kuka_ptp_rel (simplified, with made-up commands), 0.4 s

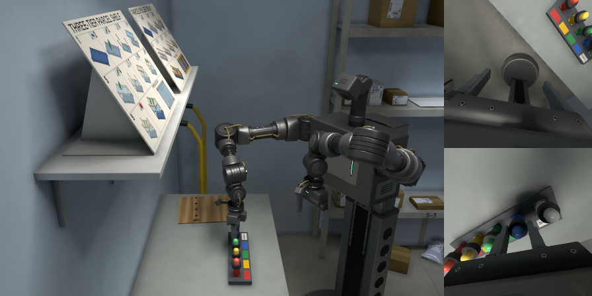R joints 89 25 -109 100 -71 -5 32, 500 -186 79, 0 0 -100, -73 -68 0, 37. L joints 120 18 -102 134 -68 19 -153, 369 117 286, 0 0 -100, 0 -100 0, 110. Torso joints 736. Base. Camera 1267 1041 1060, -46 -80 -37, -87 50 -1

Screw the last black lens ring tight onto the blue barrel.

R: PTP_REL {A1 -0.43, A2 0.37, A3 1.27, A4 -0.04, A5 -0.93, A6 0.03, A7 47.07}
R: GRIP(31.7)
L: PTP_REL {A1 0.34, A2 0.07, A3 0.18, A4 -0.10, A5 -0.02, A6 0.48, A7 -0.07}
SET_torso({t1 -2.7})
